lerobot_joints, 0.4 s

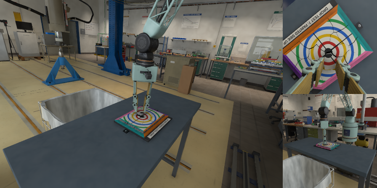R joints -3 48 104 0 28 -133, 802 37 916, 0 0 -100, 70 71 0, 36. Torso joints 223. Camera 423 563 1258, 54 -75 -37, -78 -62 9
{"j1.pos": -2.8, "j2.pos": 48.2, "j3.pos": 104.2, "j4.pos": 0.1, "j5.pos": 27.6, "j6.pos": -132.8, "grip.pos": 20, "t1.pos": 222.6}

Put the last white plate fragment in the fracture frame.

{"j1.pos": -2.8, "j2.pos": 48.8, "j3.pos": 104.2, "j4.pos": 0.1, "j5.pos": 26.9, "j6.pos": -132.6, "grip.pos": 0, "t1.pos": 222.6}
